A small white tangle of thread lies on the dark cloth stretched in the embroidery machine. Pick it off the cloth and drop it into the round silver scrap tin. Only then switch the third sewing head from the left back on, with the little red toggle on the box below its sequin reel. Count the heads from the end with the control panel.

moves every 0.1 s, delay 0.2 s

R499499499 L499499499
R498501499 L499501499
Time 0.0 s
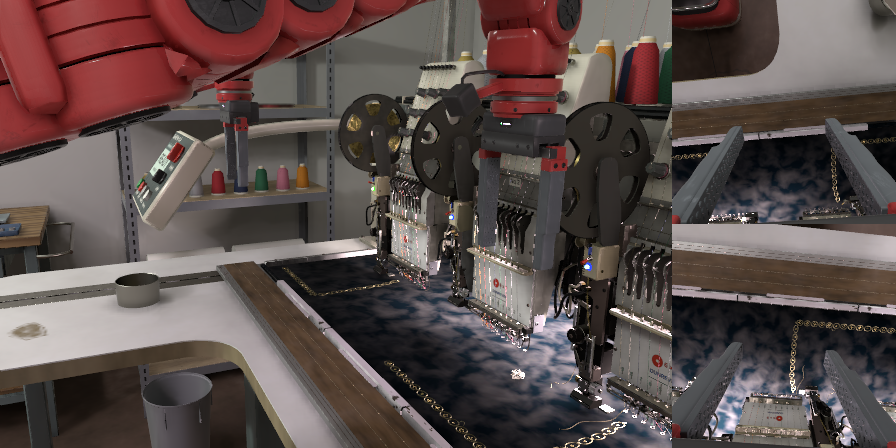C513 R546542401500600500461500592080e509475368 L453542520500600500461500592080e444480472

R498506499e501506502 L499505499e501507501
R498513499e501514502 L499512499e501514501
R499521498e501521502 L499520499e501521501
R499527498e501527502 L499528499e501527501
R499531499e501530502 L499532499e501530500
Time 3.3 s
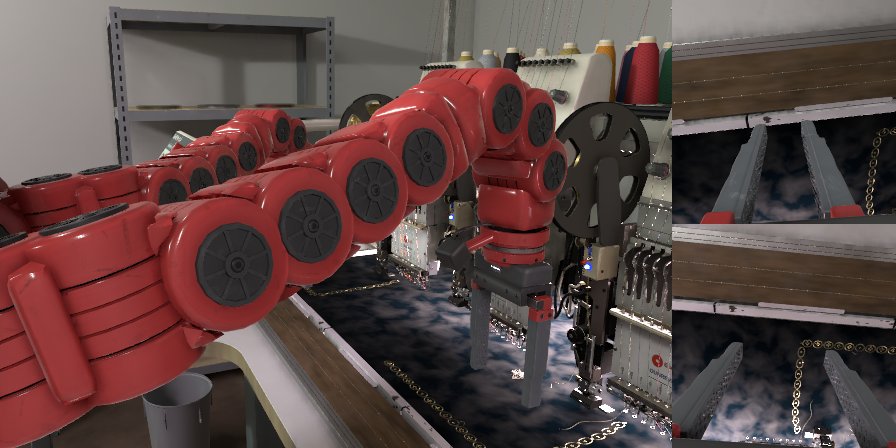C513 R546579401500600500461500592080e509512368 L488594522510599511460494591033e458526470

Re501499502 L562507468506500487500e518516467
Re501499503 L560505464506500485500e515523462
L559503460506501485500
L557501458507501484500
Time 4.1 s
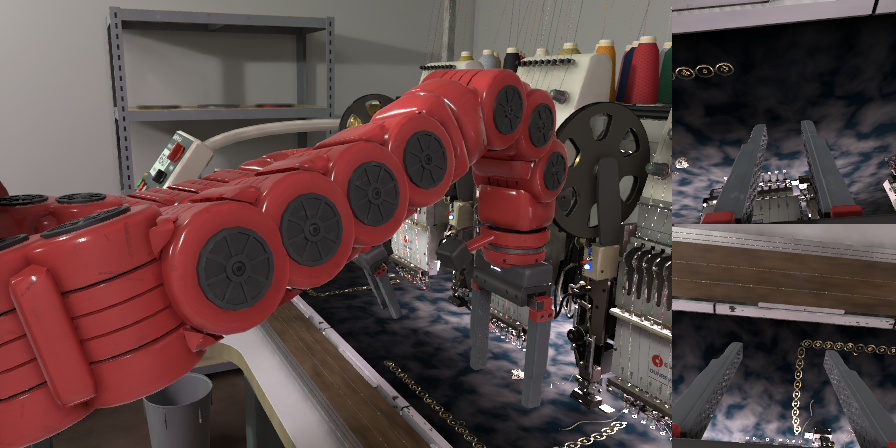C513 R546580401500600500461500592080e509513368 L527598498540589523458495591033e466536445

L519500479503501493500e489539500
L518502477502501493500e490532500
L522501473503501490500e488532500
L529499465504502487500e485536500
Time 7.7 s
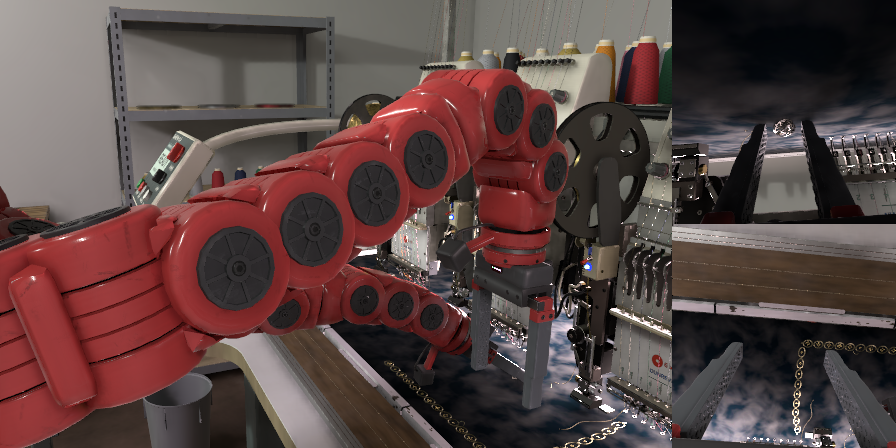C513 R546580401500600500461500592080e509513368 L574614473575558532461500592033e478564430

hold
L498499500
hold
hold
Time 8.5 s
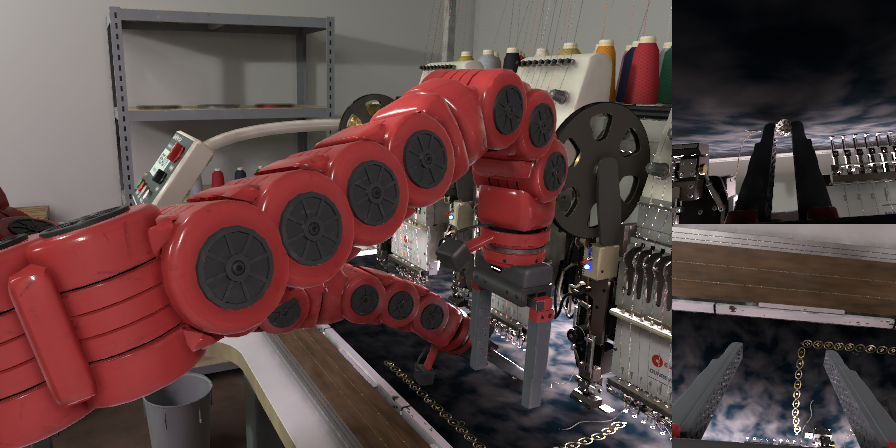C513 R546580401500600500461500592080e509513368 L574614473575558532461500592013e479563430

L486491496e488509496
L479484492e478515496
L474479490
L476480489
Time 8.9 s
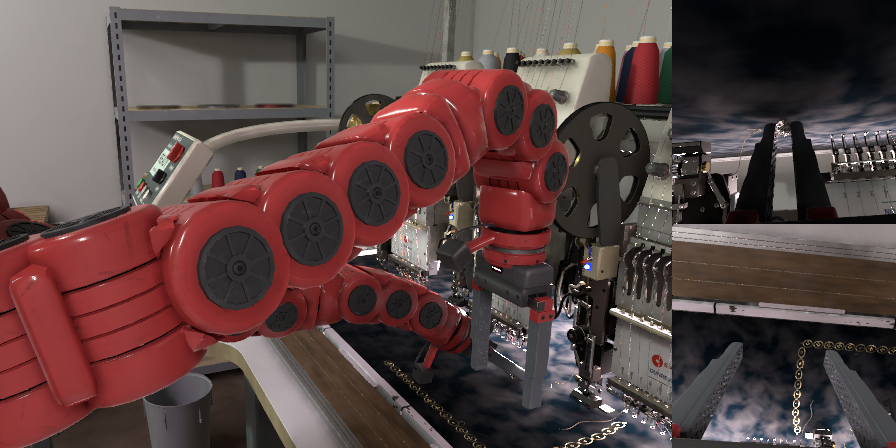C513 R546580401500600500461500592080e509513368 L572613472574559532461500592013e474566429

L481483491
R499499500 L489489494
hold
hold
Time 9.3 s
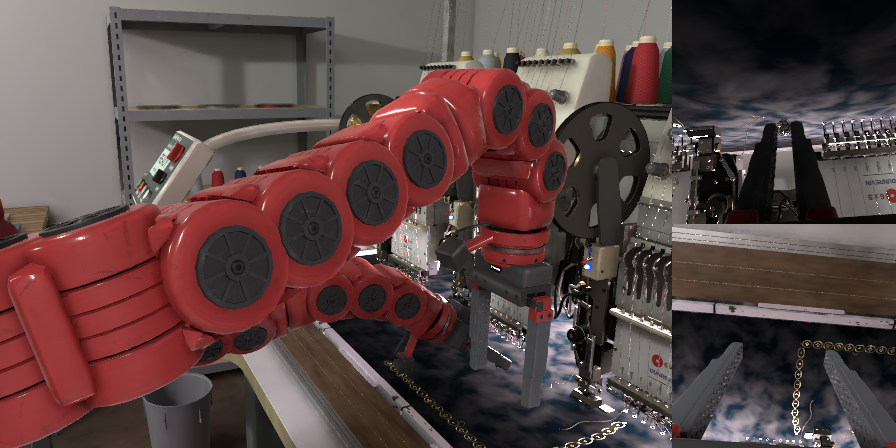C513 R546580401500600500461500592080e509513368 L565606469574559532461500592013e466570431

hold
hold
L490494497
L480489494
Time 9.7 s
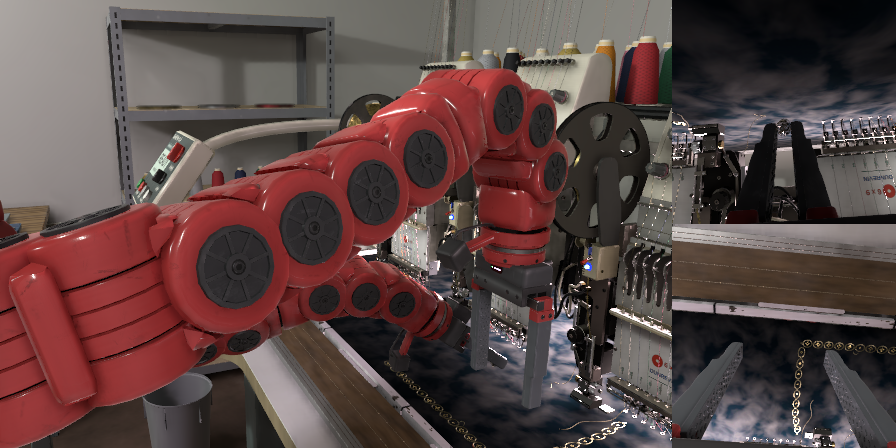C513 R546580401500600500461500592080e509513368 L564606468575559532461500592013e465570431

L469485492e470511524
L463483493
L458486498499500500500
L452492512498500500500
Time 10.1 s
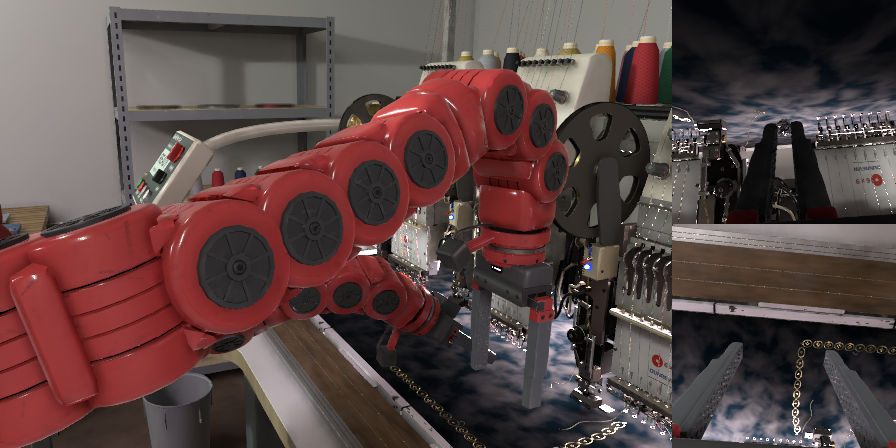C513 R546580401500600500461500592080e509513368 L556601466574558533460499592013e457573437

Re502499502 L447495528497500500500e455513544
R499499499 L442498539497500500500e451516544
L440496543e447512542
R499499499 L438497542498499499500e442504539
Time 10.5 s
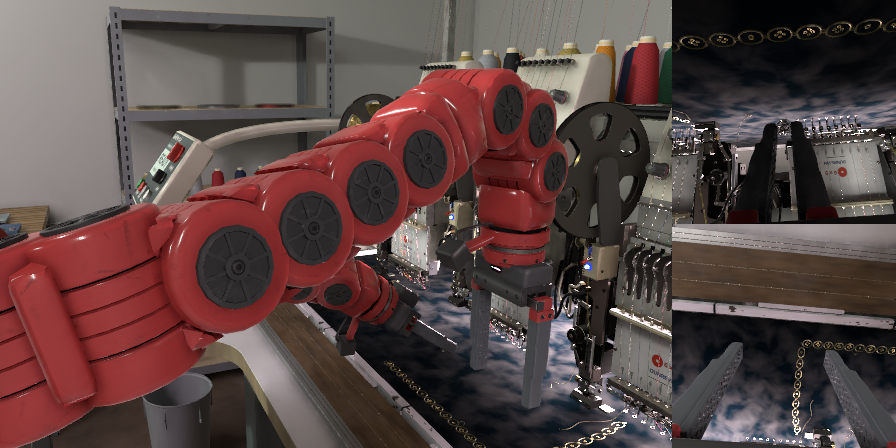C513 R546580401500600500461500592080e509513368 L540600473574559532460501591013e441576451

L437499540499498499500e441503533
L437498538499498499500e443507526
R500499500501500499490e500497501 L437497539499498499500e444509521
R505502505502500497500 L436498539499498499500e443507518
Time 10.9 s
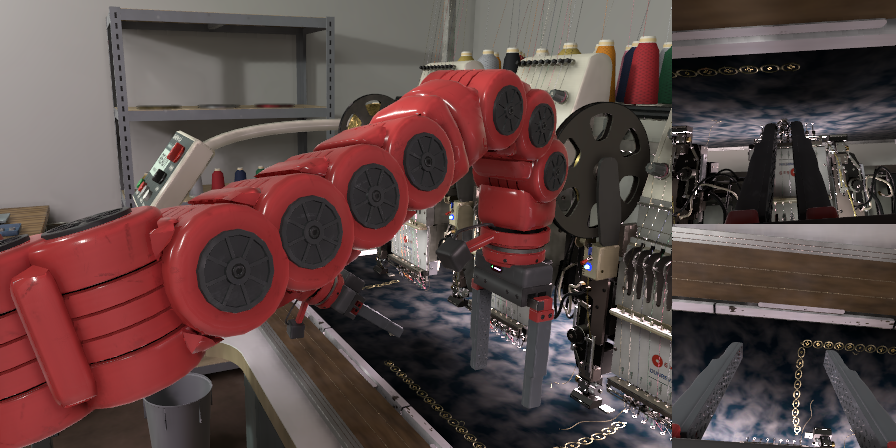C513 R546580401500600500461500592080e509513368 L519599486575558533458503591013e422578463

R512504511504500493469 L436498537500497498500e441502515
R520507520507499488500e497519502 L435498537500497498500e440500512
R527508527510499484478 L434497536500496498500
R530506532512499481500 L434496535500497498500
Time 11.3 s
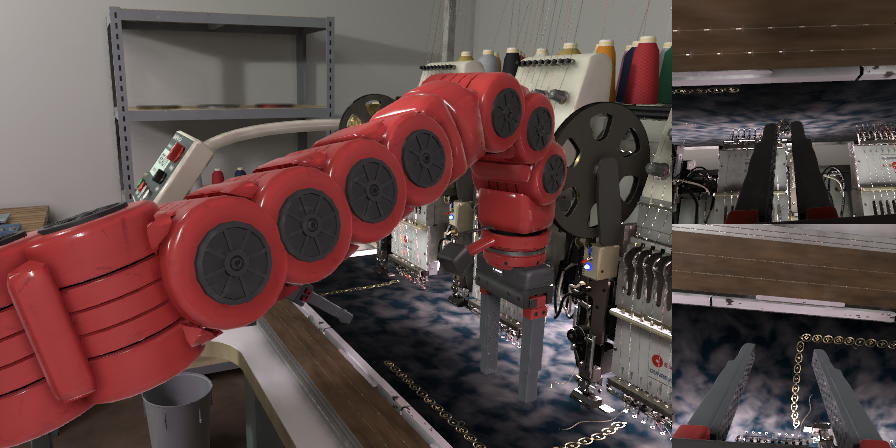C513 R550581404506600504461499592049e509514369 L498599499574557535455504589013e402579468

R531502533512500479500 L434496534500496498500
R527496533512500478500 L434496533501496498500
R523490532511500477500 L433496532501495499500
R518485530511499477500 L432496530501495499500
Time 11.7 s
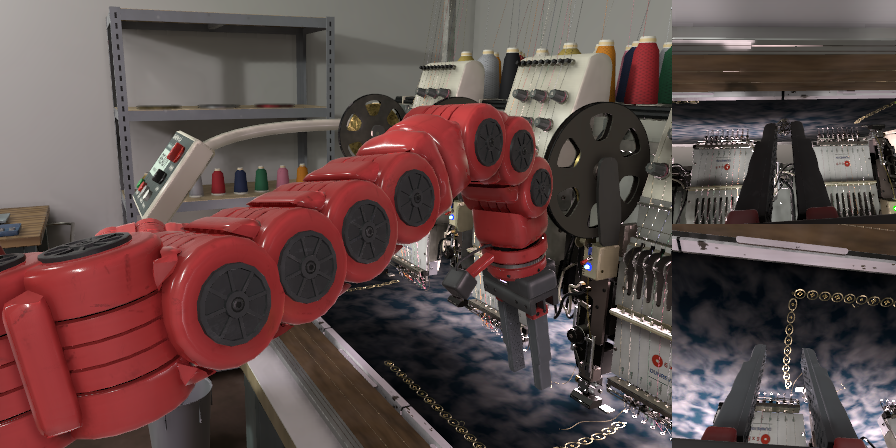C513 R560583415527595515460497591034e506521369 L476598511574556538452505587013e382579469

R514483527511500477500 L433496528501495499500
R509482523510500479500 L438496525501495499500
R505482520510500480500e461573529 L443496523502495499500e464500490
R503481518510500480500e451583543 L444496523502495499500e467500490
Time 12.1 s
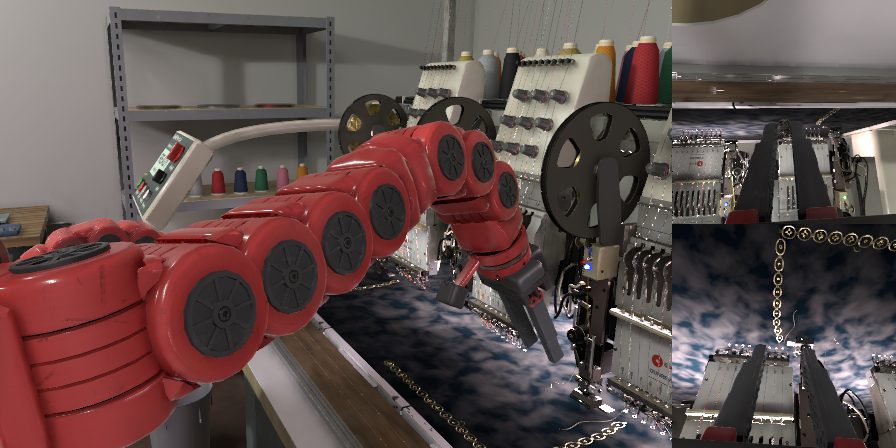C513 R565578425550583525458498591034e499525369 L454597521572554542447505584013e367580466

R503483511511503478500e440579551 L439496525502495498500e466502489
R501488503510506477500e433571552 L435496527502494498500
R497491498510507476500e432562548 L433495529502494498500
R494492497508506476500e438553539 L434494531503494499500
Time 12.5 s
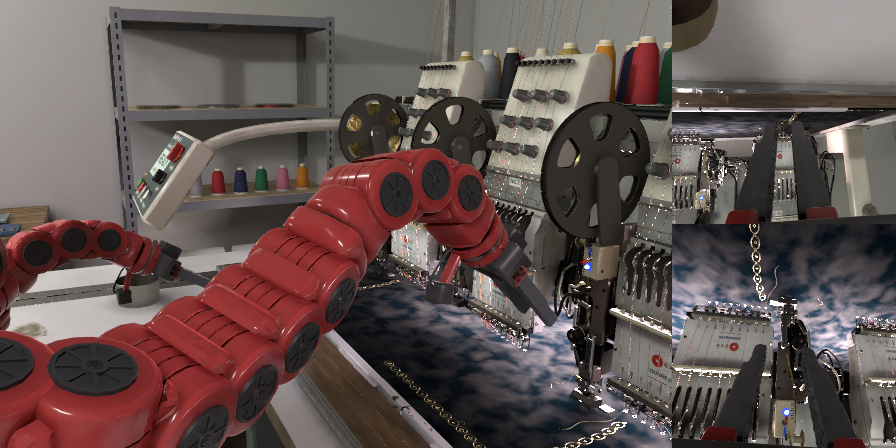C513 R566570434565566536455496589034e486546381 L434596530571552548442505581013e355580463

R492488501507505476500e450544530 L436493534503494499500
R492483505507503476500e459540521 L439491537503494499500
R492481507508503476500 L441490540503493499500
R501483510507502480500 L442491542503494500500
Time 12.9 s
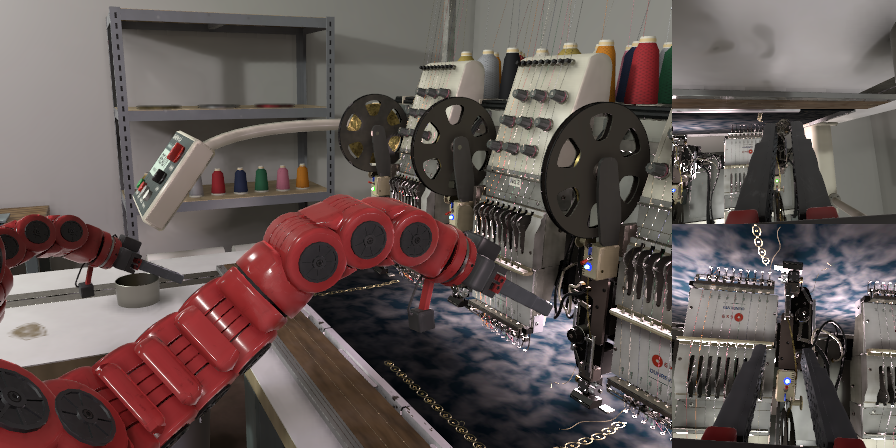C513 R564567434582543538459498591034e468561392 L413595541569549553437503578013e347581463

R516488514 L444492542503494501500
R529493515 L452494537503495501500
R532497513 L463495530502495501500
R525499507501500499500 L476497519
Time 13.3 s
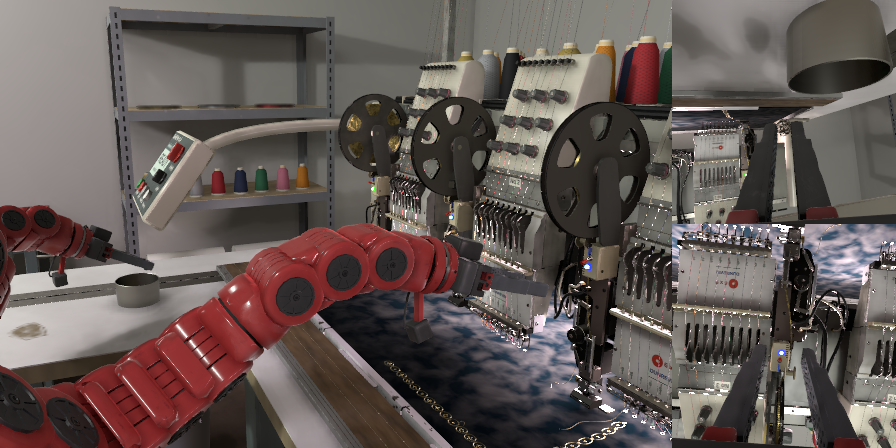C513 R568562439588527538460500592034e468567393 L394592556566547559433501574013e344579470

R513499504 L488498509
L494498503
hold
hold
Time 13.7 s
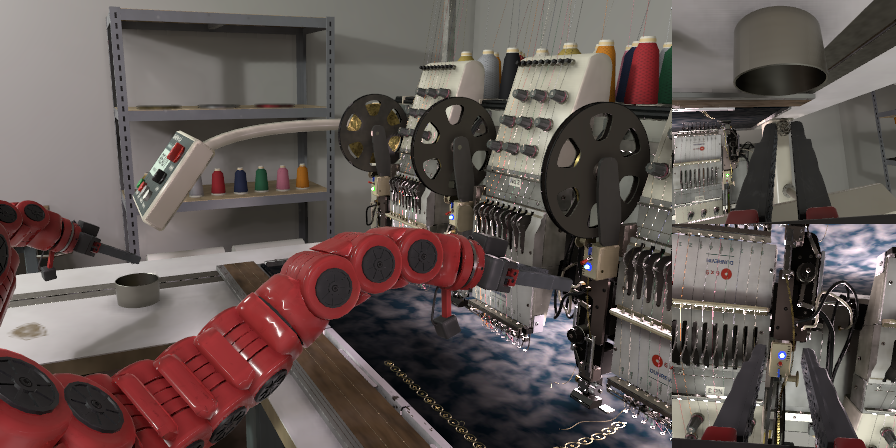C513 R574562442589526538461500592034e475566391 L388592561564547561431500572013e343578473

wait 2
L500498499
R498498498 L500498498
hold
L500498498
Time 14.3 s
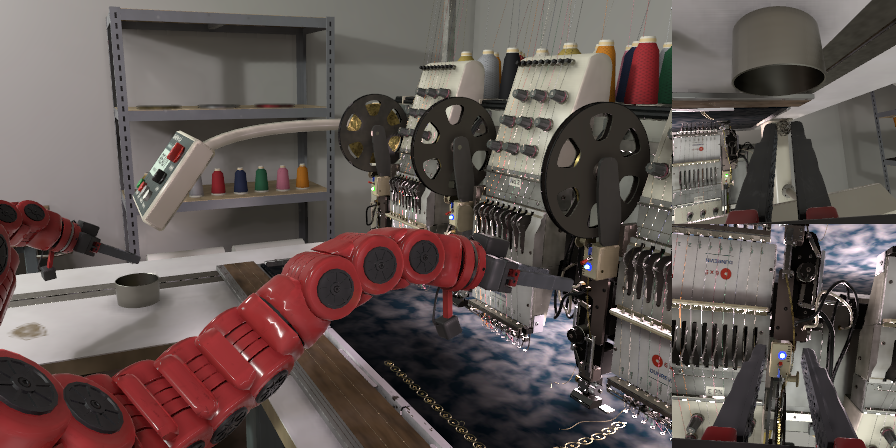C513 R574562441589526538460500592034e475566391 L388592561564547561431500572013e343578473

hold
hold
L500505499
L500513499
L501522499
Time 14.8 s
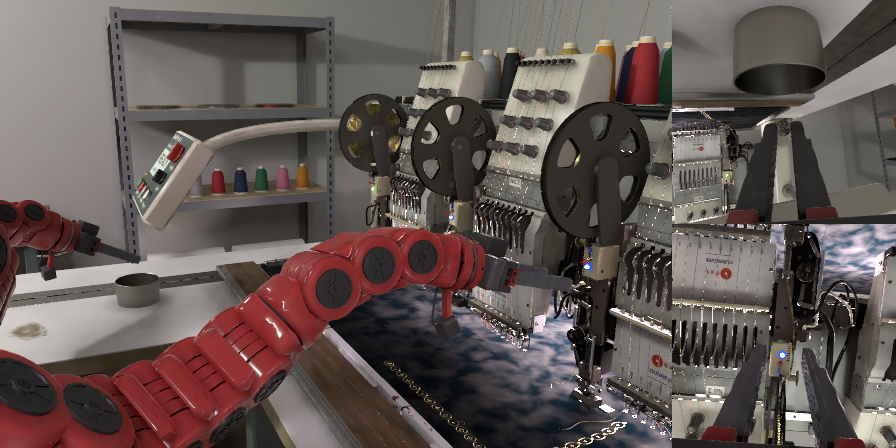C513 R574562441589526538460500592034e475567391 L388592561564547561431500572013e343578473

L501525499
L500524499
L500520499501499500521
L500513499
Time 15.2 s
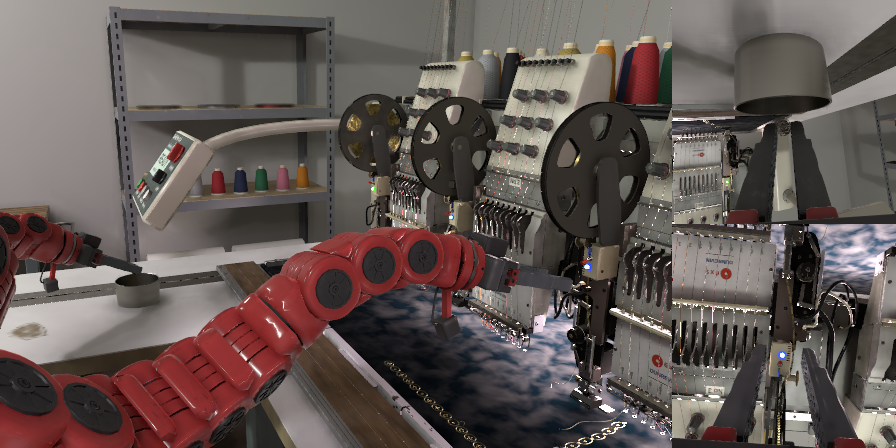C513 R574562441589526538460500592034e475567391 L388600561564547561431501572013e345583472

hold
L500501499500500500500
hold
hold
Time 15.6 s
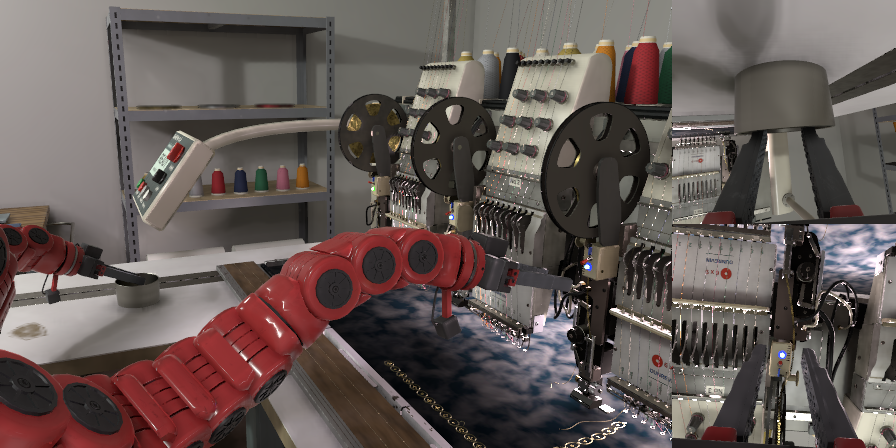C513 R574562441589526538460500592034e475567391 L389604561563547562430500572034e346585471

L499497499
L498491498
L496482496500500500506
L494471493
L492461491500500500533
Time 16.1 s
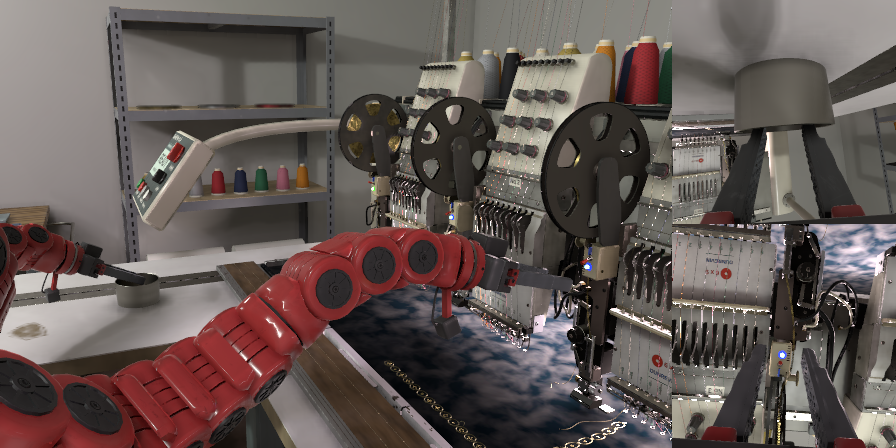C513 R574562441589526538460500592034e475567391 L388602561563547561430500572034e345584471

L489456489
L488457488500500500529
L489464489
L492473491
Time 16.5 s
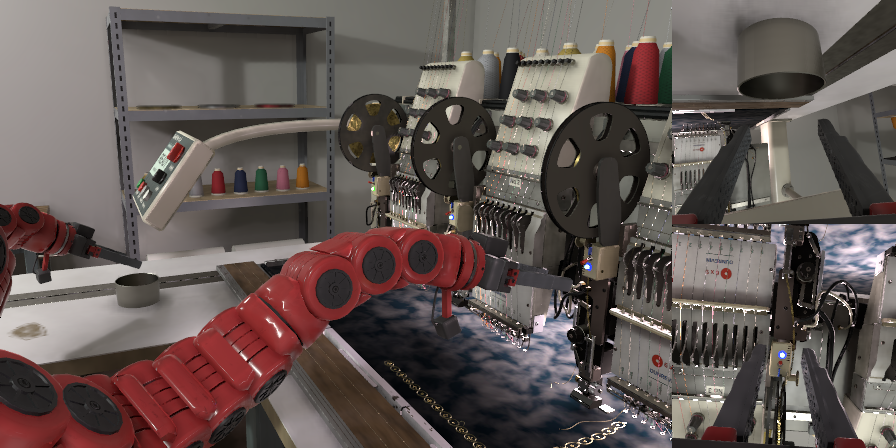C513 R574562441589526538460500592034e475567391 L385589558563547562430500571079e340577470

L495484494
hold
hold
hold
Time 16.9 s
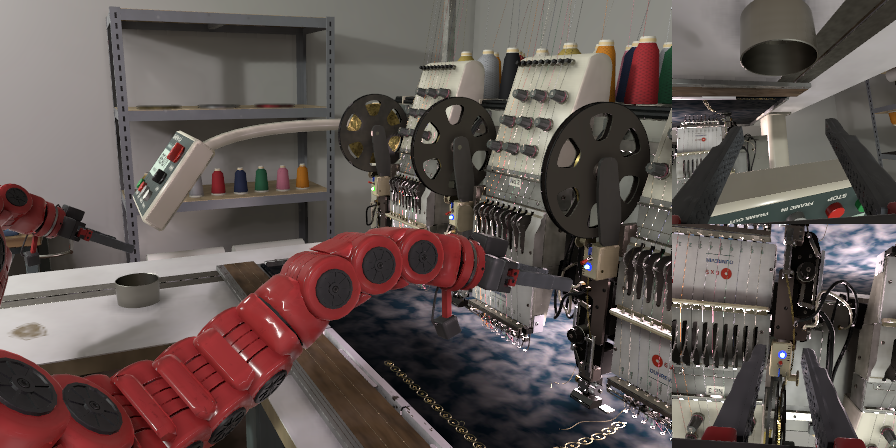C513 R574562441589526538460500592034e475567391 L383582556563547562430500571080e337573470

R507499501500500500466
R514499504
R521499507
R523499508 L500498499
R520497506500500500500
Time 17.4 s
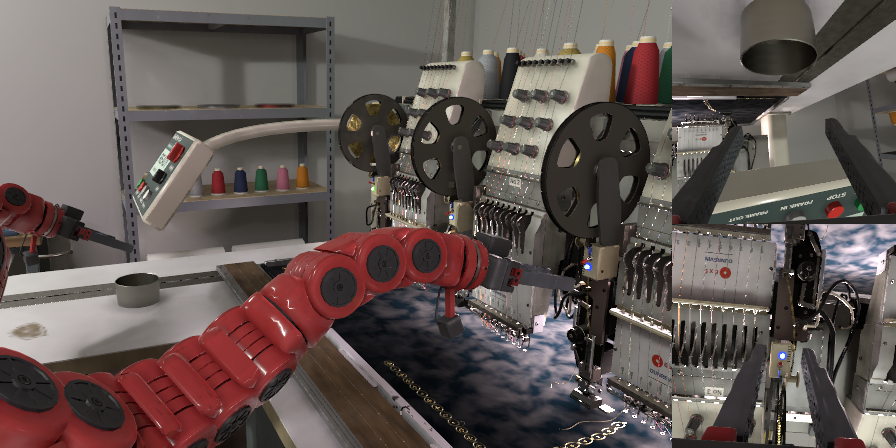C513 R577563443589526538460500592027e479565391 L383582556563547562430500572080e337573470

R515498504
R509493501
R503491501
R501489499
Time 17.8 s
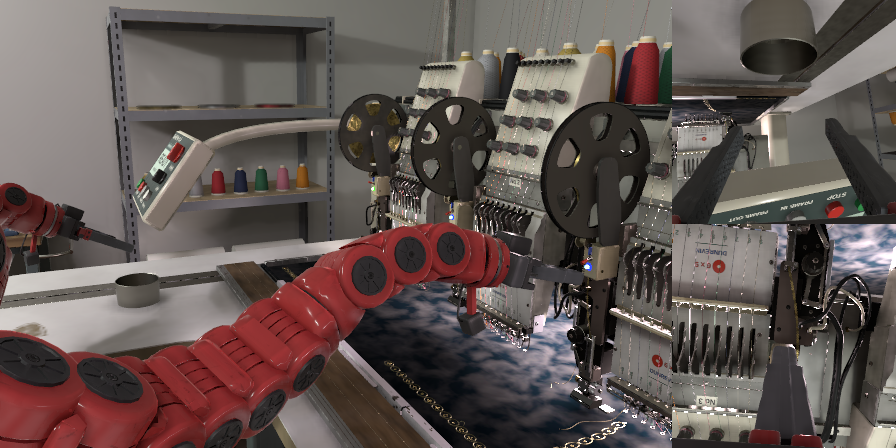C513 R583562445589526538461500592000e486562390 L383582556563547562430500572080e337573470

R500488498
R499490498
R499490498
R495492497
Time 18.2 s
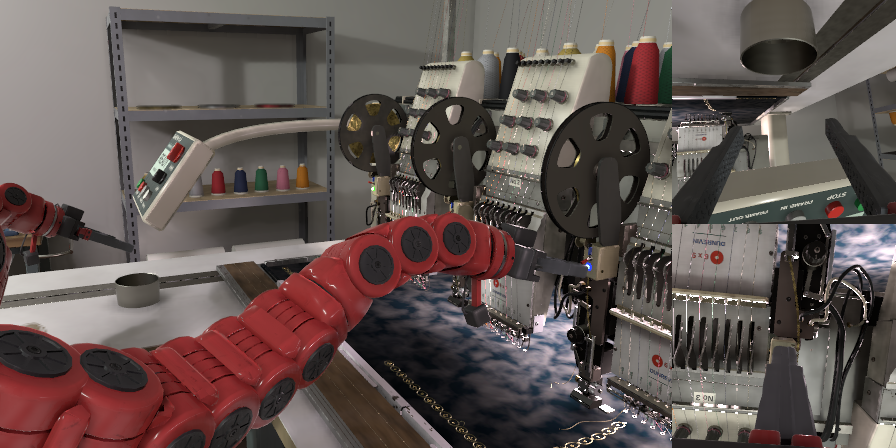C513 R584560445589527538460500592000e487560390 L383582556563547562430500572080e337573470

R488496494
R477497490
R467498485500500500540
R459497480
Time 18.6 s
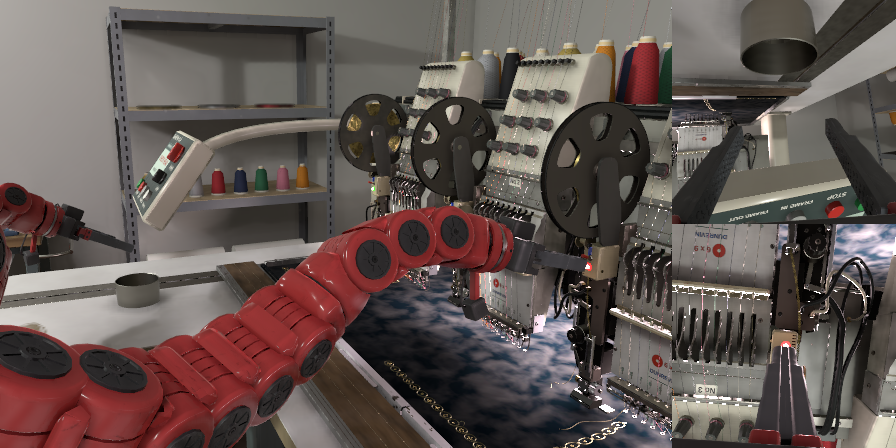C513 R582558445589526538460500592000e483561391 L383582556563547562430500572080e337573470

R454500477500501500540
R456502478500501500540
R463503481500501500540
R473502485500501500540e471508506 Le502500501
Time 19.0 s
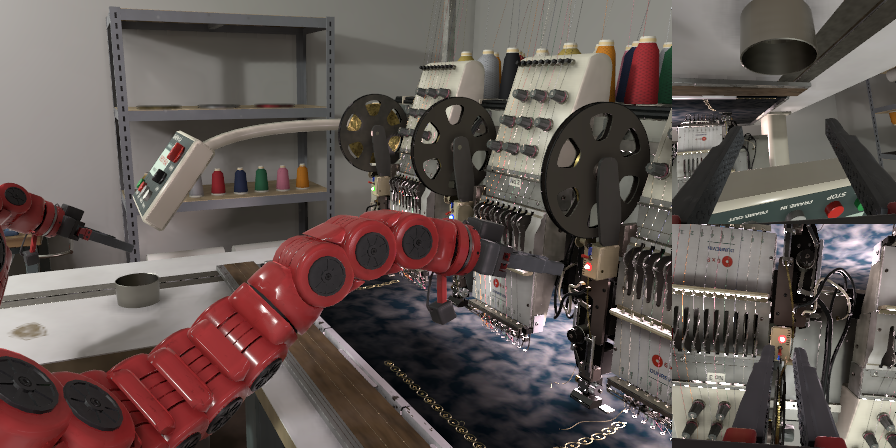C513 R568557439588526539460500591032e466565394 L383582556563547562430500572080e337573470

R483499489500501500526e483507504 Le502500501
R490499494
hold
hold
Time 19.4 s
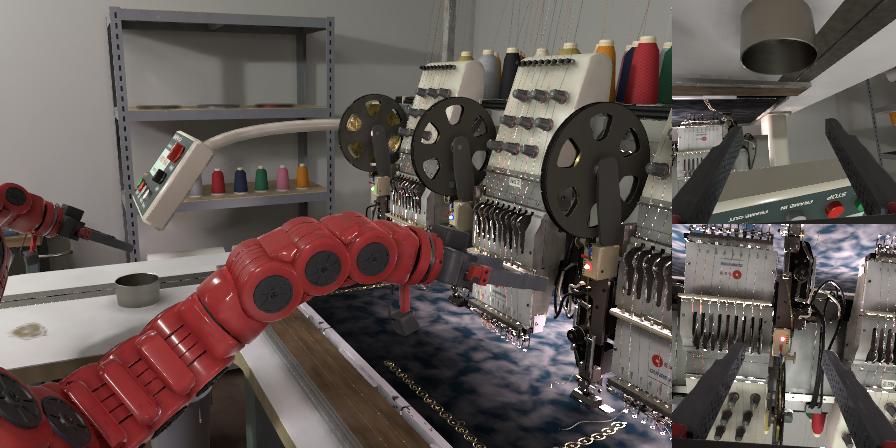C513 R559558434589526539460500592080e458567395 L383582556563547561430500572080e337573470

hold
hold
hold
hold
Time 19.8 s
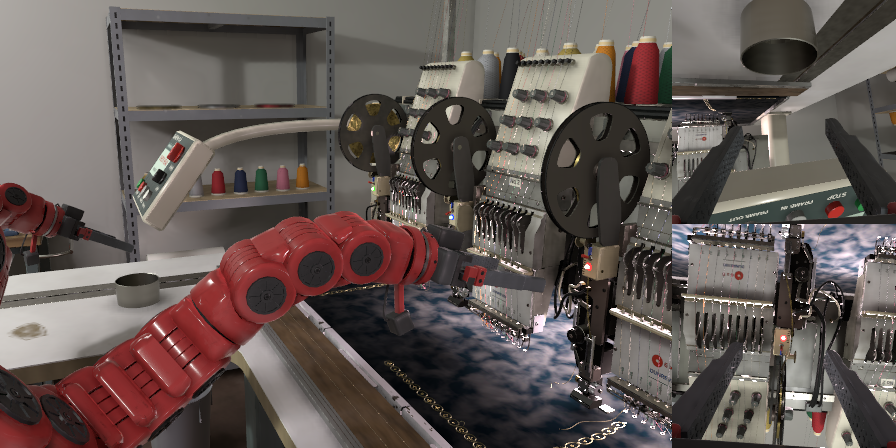C513 R558558434589526538460500592080e458567395 L383582556563547562430500572080e337573470

hold
hold
hold
hold
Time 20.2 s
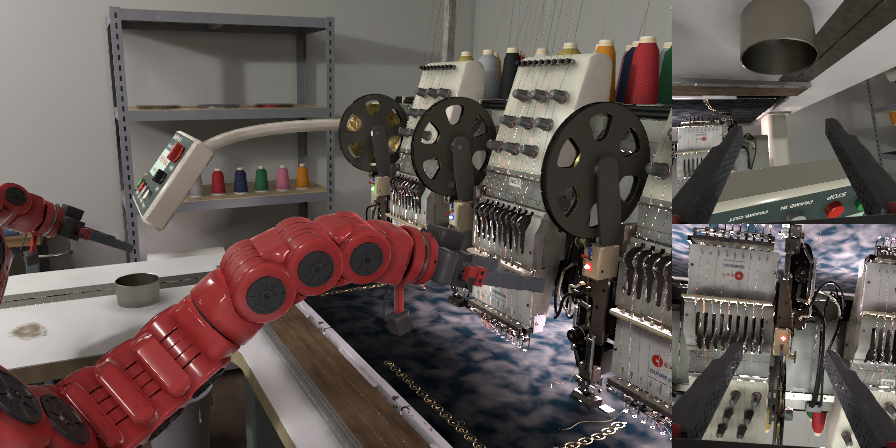C513 R558558434589526538460500592080e458567395 L383582556563547562430500572080e337573470

hold
hold
hold
hold
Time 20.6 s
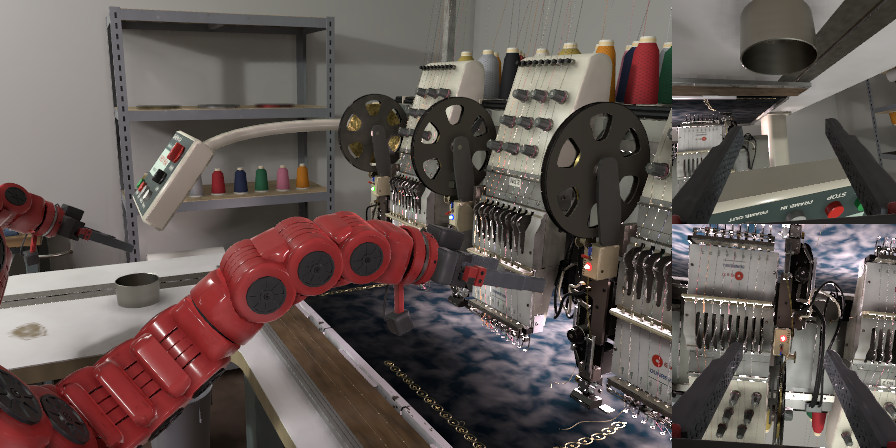C513 R558558434589526538460500592080e458567395 L383582556563547562430500572080e337573470

done
